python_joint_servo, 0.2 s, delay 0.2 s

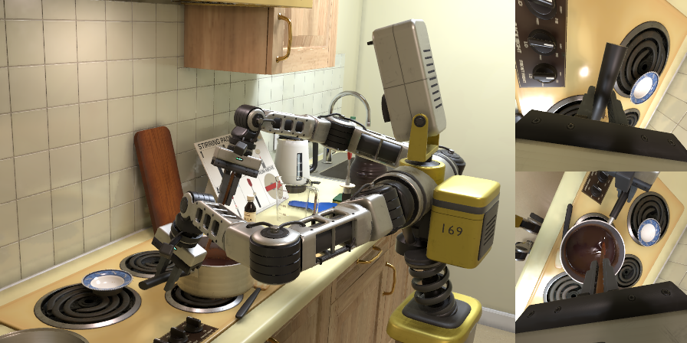R joints 104 -13 -82 56 -81 82 -65, 458 190 234, 11 31 -95, 68 67 30, 9. L joints 67 80 -68 109 -108 71 122, 465 402 92, 41 4 -91, 91 2 41, 23. Torso joints 466. Base. Camera -375 1341 673, 52 -81 -25, -83 -55 4
right.servo_j([1.819, -0.234, -1.438, 0.977, -1.416, 1.434, -1.128])
right.gripper.move(0.009)
left.servo_j([1.167, 1.400, -1.182, 1.907, -1.886, 1.231, 2.132])
left.gripper.move(0.023)
torso.move(0.466)
base.move(0.000, 0.000, 0.000)

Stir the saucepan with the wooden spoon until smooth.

right.servo_j([1.844, -0.094, -1.455, 1.149, -1.402, 1.519, -1.087])
right.gripper.move(0.000)
left.servo_j([1.166, 1.400, -1.182, 1.906, -1.886, 1.229, 2.136])
left.gripper.move(0.017)
